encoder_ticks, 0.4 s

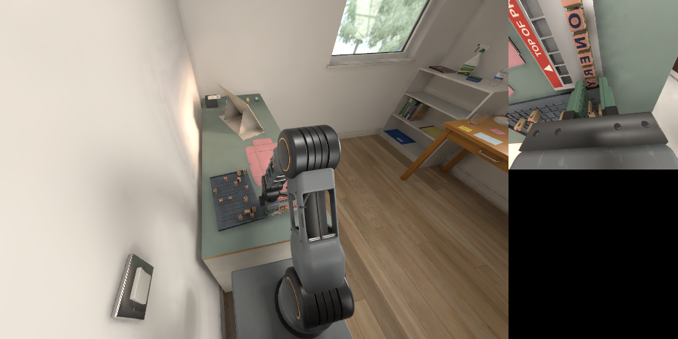R joints 0 31 126 0 23 89, 420 -1 48, 0 0 -100, -100 -1 0, 21. Torso joints 517. Base. Head -11 46. Camera 19 150 746, 68 -14 -72, -20 -98 0
2050,2401,3476,2045,2313,3066,21,517,0,0,2048,1917,2569

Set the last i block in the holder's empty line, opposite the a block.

2024,2409,3393,2046,2388,3000,21,517,0,0,2048,1916,2568
